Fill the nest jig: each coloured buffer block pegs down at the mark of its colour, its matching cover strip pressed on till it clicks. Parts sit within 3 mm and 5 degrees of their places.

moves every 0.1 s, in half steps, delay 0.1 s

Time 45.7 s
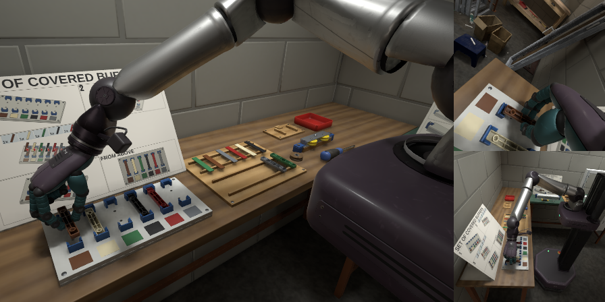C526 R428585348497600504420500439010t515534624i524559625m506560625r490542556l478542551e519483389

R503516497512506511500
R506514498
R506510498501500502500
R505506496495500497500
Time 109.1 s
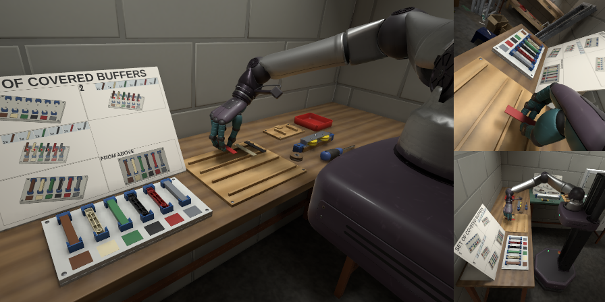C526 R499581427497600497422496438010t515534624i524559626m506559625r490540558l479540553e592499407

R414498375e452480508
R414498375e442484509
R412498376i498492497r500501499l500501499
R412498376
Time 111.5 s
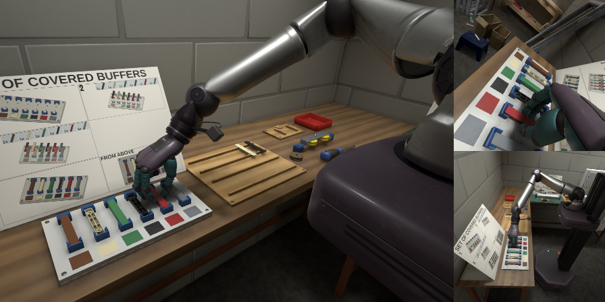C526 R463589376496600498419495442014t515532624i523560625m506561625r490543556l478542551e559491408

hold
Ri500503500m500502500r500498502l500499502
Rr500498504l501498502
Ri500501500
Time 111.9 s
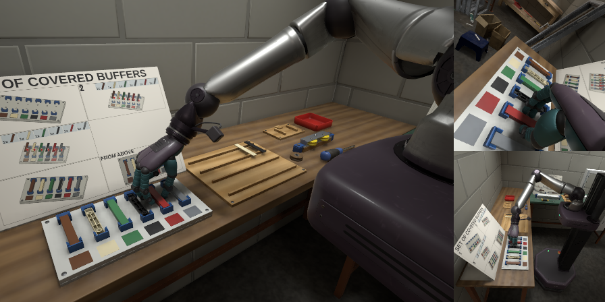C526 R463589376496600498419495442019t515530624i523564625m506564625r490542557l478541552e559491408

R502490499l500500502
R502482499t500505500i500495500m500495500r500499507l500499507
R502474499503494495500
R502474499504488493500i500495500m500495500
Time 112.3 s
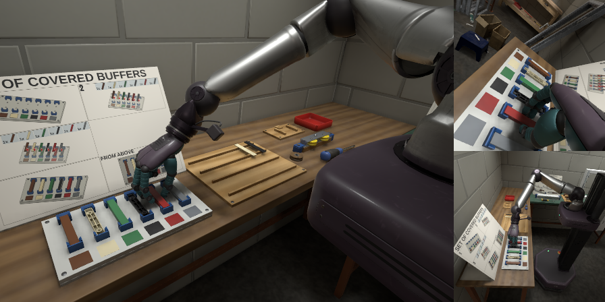C526 R463588376496600498419496442015t515532624i524562625m506562626r490540563l478539557e559490408

R500480500504488493500t500501500i500499500m500499500
Rt501506498i500497499m500496498r500500499l500500499
Rt501512496i499494498m500494497r500500497l501500497
Rt500503500i500496500m500495500r499500500l501500500
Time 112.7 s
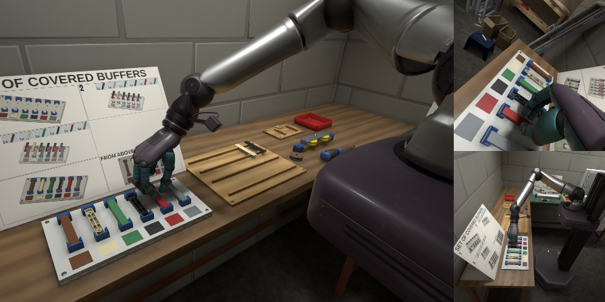C526 R463585376500600499422500437003t515539623i523557625m506556624r490540565l479539559e557488407

Rl500500501
Rt499497502i501498501m500498501r500500502
Rt500501501i500496500m500496500
Rt500503500i500496500
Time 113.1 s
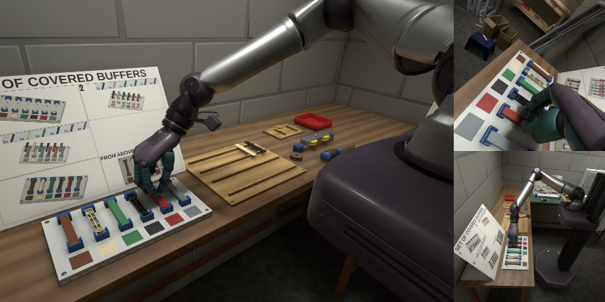C526 R463585376500600499422500437000t515539624i524553625m506552625r490540566l478539560e557487407

R501504498t500504500
R501512498t500502500
R501520498t501507498i499496499m500497499r500501499l501500499
R502524499t501513495i498493497m500494497r500500497l501500497
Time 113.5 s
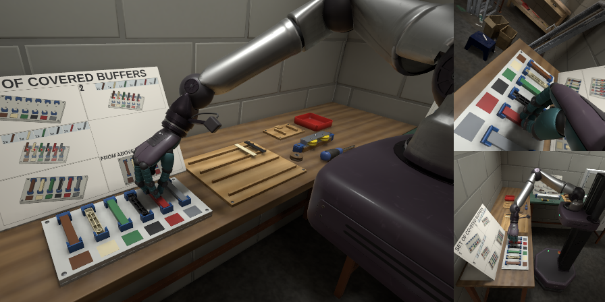C526 R463586376500600500422500437000t515541625i524551625m506551625r490540566l478539560e557488407

R504530501502500499500t501511496i499495498
R504538501t501507498i499497499m500497499r500500497l501500497e493530504
Rr500500497l500500498e497530505
R504536501r500501498l500501498
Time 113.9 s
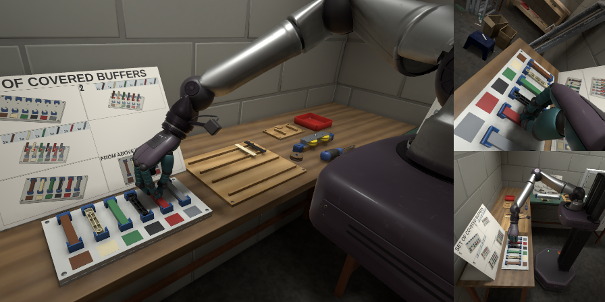C526 R463587376499600500422499438000t515540624i523548625m507549624r490540562l479539556e556489407

Rt501509497
Rt502511496r499501499l500501499
Rt502512496i500499500m499498499r499501498l500501499
Rt502514495i500499499
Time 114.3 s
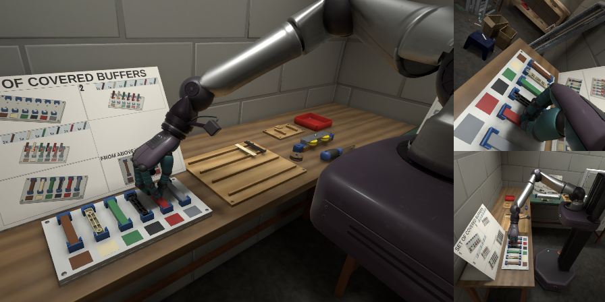C526 R462587376499600500422499438000t514538625i523546624m506547624r490541560l479540554e557490407

R507532504
R507514504t502516495i499498499m500497499r500501498l500501498
R507492504t502517494m500496498
R510474507
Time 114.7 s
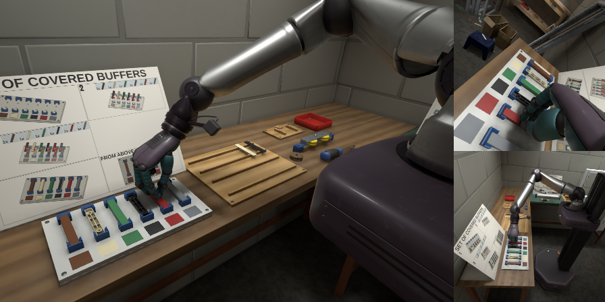C526 R463587376499600500422499438000t515539625i523548624m506547624r490542558l478541553e557490407

R515460514m500496498r500501499l500500499
R530454533t501507497i500500499m500501499r500500501l501499501
R550464556499500502500t500496499i501509500m500510500r500498503l501498504
R568478584t500487500i501515501m500516500r500498507l501498506
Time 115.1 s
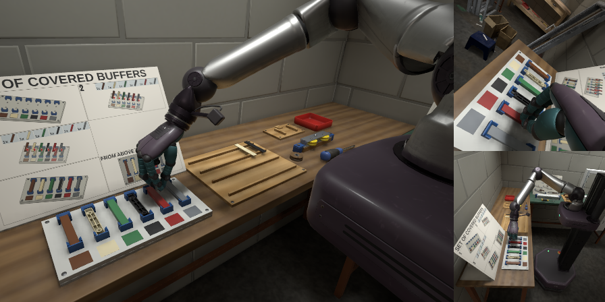C526 R465582379500600500422500437000t515542624i523550625m506550624r490542558l478541553e560487407

R582490601t500486501i501514501m500514501r500499504l500499503
R588496610i500508500r500500502l500500502
R591498611499500502500r500500502l500500502
R591500611
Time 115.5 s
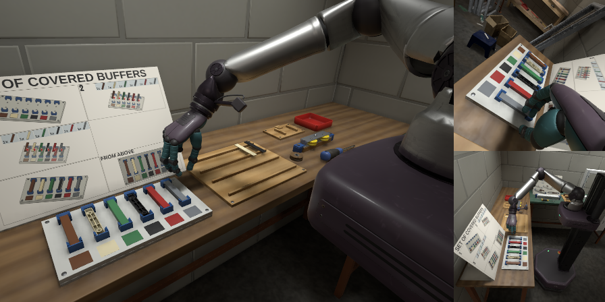C526 R477580395499600500422499438021t515529624i524565625m506565625r490540563l478539557e574489408

R591498613r500500502
R591500613498500501500r500500502l500500501e565536494
R591500613
R591500611498500501500
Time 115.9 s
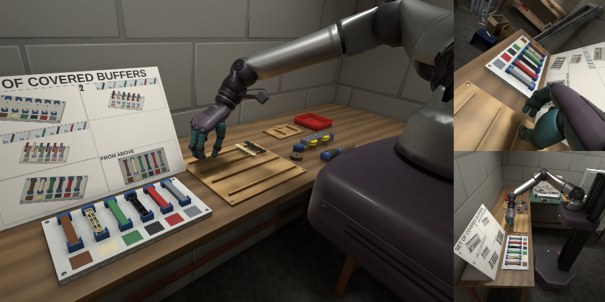C526 R491580413498600499422497438022t515528624i524565625m506565625r490540566l478539559e587493407

R591500611
R591500611499500502500
R589500612
R585504604
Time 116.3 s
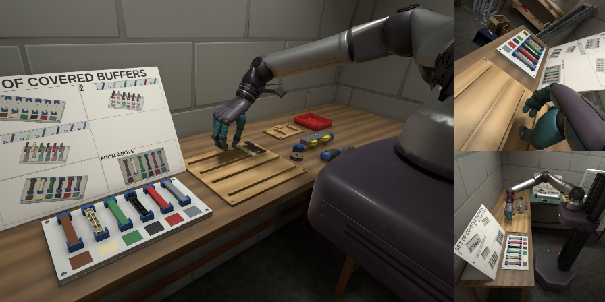C526 R507580433496600497422496438022t515528624i524565625m506565625r490540566l478539560e595499406

R575512593
R556526569
R536536544e489540505
R518532520
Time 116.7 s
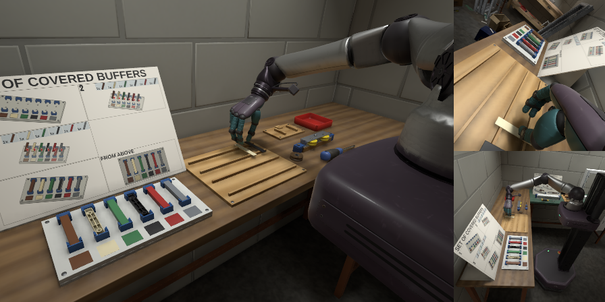C526 R516582445496600497422495438022t515528624i524565625m506565625r490540566l478539560e595502406

hold
hold
hold
hold
R500512500
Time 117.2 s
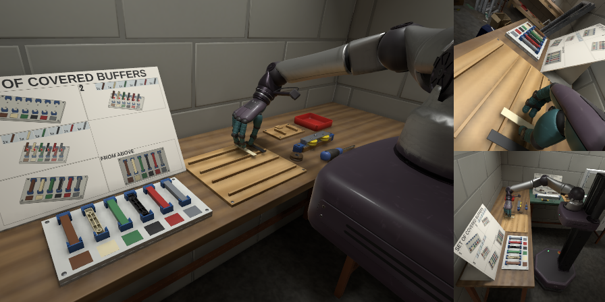C526 R518586447496600497422496438022t515528624i524565625m506565625r490540566l478539560e594506406

R499522498500498500500
R499530498
R499528498
R499520498
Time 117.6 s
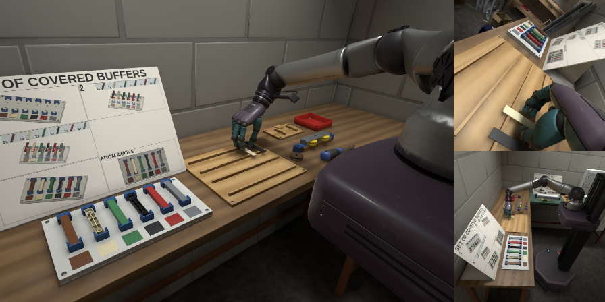C526 R518589447496600497422495437022t515528624i524565625m506565625r490540566l478539560e593508407

hold
hold
R501500498t500505500i500496500m500495500
hold
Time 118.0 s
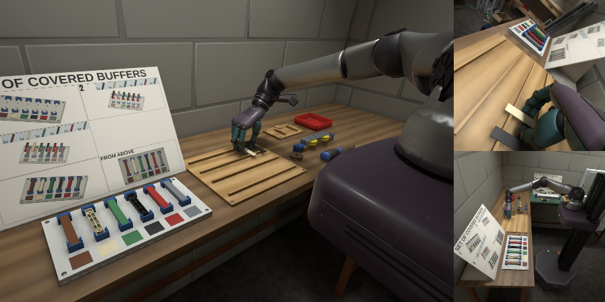C526 R518591447496600497422495437022t515528624i524565625m506565625r490540566l478539560e593509407

Rt500505500i500495500m500495500
Rt500505500i500495500m500496500
Rt500502500i500499500m500499500
Rt500507498i499498499m500498499r500500498l501500499
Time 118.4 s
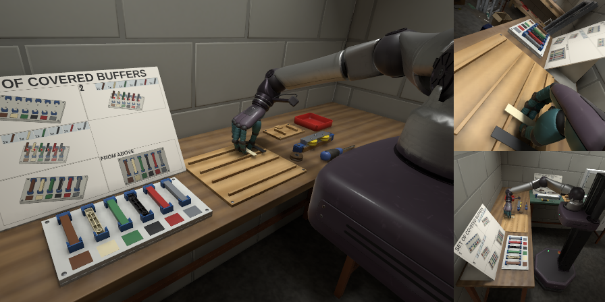C526 R518591447497600497422496437013t515532625i524560626m506560626r490540566l478539560e593509407

Rt501512496i499496498m500495497r500500497l501500497
Rt501514495i499494498m500494497
R499496498t501514496i499493498m499492497r500500497l501500497
R499478498t501513496r500500497
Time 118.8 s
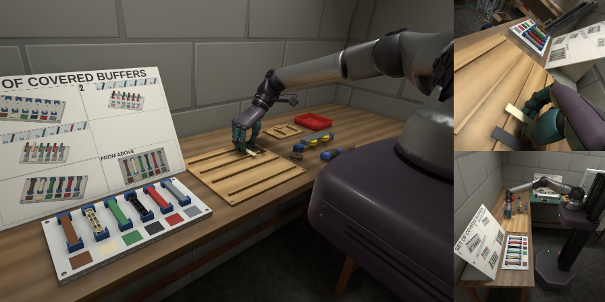C526 R518591447496600497422496437011t515534624i524560625m506559625r490540563l479539557e593509407

R496458495l501500498
R483442478m500493497r500500497l500500498
R464438456
R440452430r500501497l500500498
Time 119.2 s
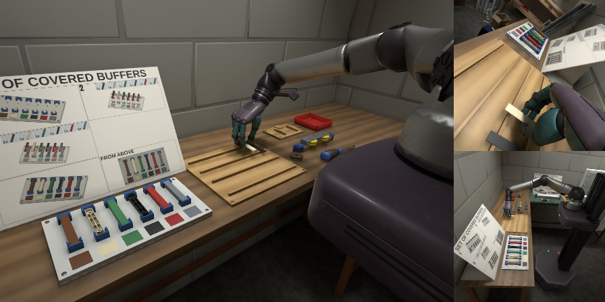C526 R516584445496600497422496437011t515534624i524559625m506559625r490540560l479539554e594504406

R422472410e498470499
R410488397e488480501
R405494390r500501498l500501499
R405496388
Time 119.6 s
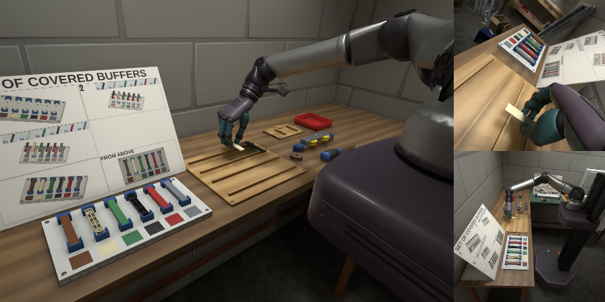C526 R503581430497600498422496437011t515534624i524559625m506559625r490541558l479540552e593499407

R404498386
R405498388r499501499l500501499
R403498389
R405498388e434486509
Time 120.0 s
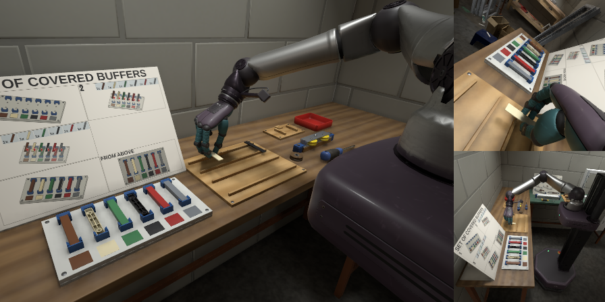C526 R489580415497600497422496437011t515534624i524559625m506559625r490542556l478541551e587496407

R405498388e431490508
R405498388e424488505
R405498388
R405500388
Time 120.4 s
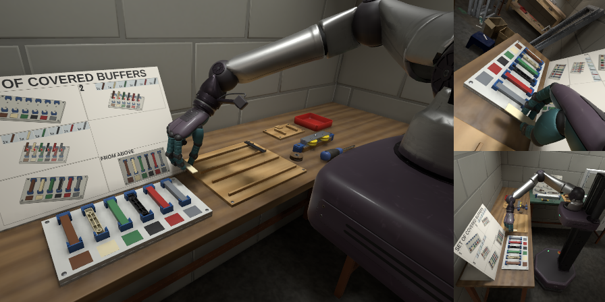C526 R474580398497600497422496437011t515534624i524559625m506559625r490542556l478541551e576494409

R405498388
R405498388
R405498388
R405498388
